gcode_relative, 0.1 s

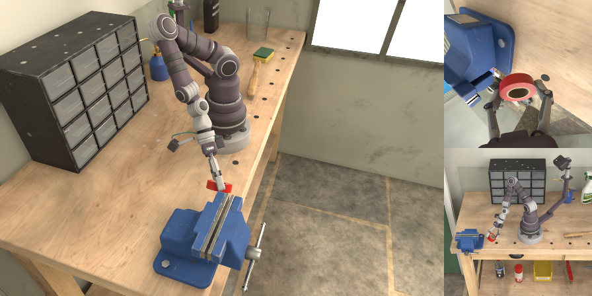R 123 225 62, 2 65 -76, -22 -74 -64, 61. Camera 342 690 628, -33 -68 -66, -90 43 1

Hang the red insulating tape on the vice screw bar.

G91 G1 X-7.3 Y12.7 Z0.3 A2.5 B-3.3 C0.6 S53.0
